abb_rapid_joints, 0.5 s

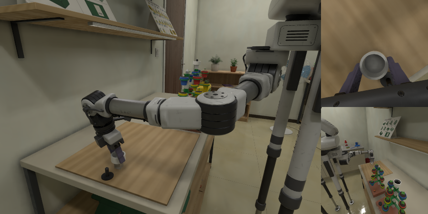R joints -75 82 91 80 82 93 110, 699 282 59, -12 -25 -96, -90 43 0, 53. Torso joints 643. Base. Camera 329 758 434, 37 -88 -30, -92 -39 1
MoveAbsJ [-75.3,82.4,91.3,80.3,82.3,93.1,110.3], vmax, fine, tool0;
g_MoveTo 53.0;
Set_torso [642.5];
Set_base [0.0,0.0,0.0];

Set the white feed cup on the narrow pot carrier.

MoveAbsJ [-76.0,85.4,88.8,85.0,79.4,95.4,105.9], vmax, fine, tool0;
g_MoveTo 50.1;
Set_base [-0.2,-0.2,0.0];
